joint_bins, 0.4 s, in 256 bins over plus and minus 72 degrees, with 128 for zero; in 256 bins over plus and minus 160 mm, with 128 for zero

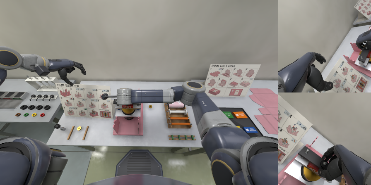R joints 1 70 -90 93 34 -91 90, 450 82 981, -1 1 -100, 100 1 -1, 32, tips 16 22 125, 21 69 126, 4 69 126, -12 68 122, -27 63 109. L joints 84 88 -71 101 100 -66 -12, 476 334 1168, 12 -5 -99, -88 46 -13, 71, tips 15 -5 124, 24 -89 126, 6 -93 125, -10 -40 66, -21 -39 59. Torso joints 659. Base. Head 0 52. Camera 108 2 1513, 61 0 -79, 0 -100 0

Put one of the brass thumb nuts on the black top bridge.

148 137 132 148 135 125 120 133 128 122 128 128 135 128 128 135 128 128 136 128 128 140 128 128 127 126 107 142 108 89 146 128 125 128 128 130 128 128 132 128 128 128 128 128 128 128 127 128 128 128 128 128
